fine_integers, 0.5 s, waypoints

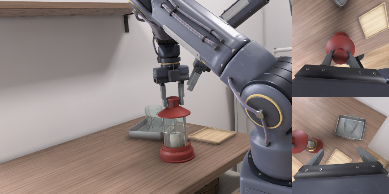R 543 -231 214, 40 27 -88, 57 -82 0, 110. L 481 -29 193, 0 0 -100, -60 -80 0, 47. Base. Camera -114 749 413, 66 -72 -19, -74 -66 -9
54323,-23132,21389,-27731,-8721,-7157,11000,48075,-2864,19290,-29770,9976,-50,4696,0,0,0

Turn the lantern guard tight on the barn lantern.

54327,-23130,21408,-27729,-8720,-7161,11000,47987,-2820,19422,-29725,10129,-69,6616,-4,-4,-2
